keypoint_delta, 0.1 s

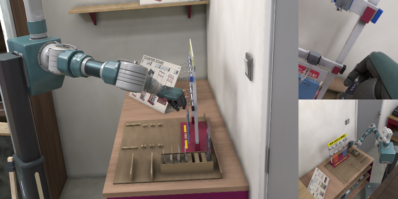R 91 647 1536, 31 94 16, 94 -28 -20, 4, tips 15 33 124, 15 61 125, 6 44 74, -10 40 66, -22 39 60. Base. Camera 903, -3 36 93, 100 8 0

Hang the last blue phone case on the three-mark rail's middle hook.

R526504452498501502506498501t500500500i500500500m500500500r500500500l500500500 B500500500
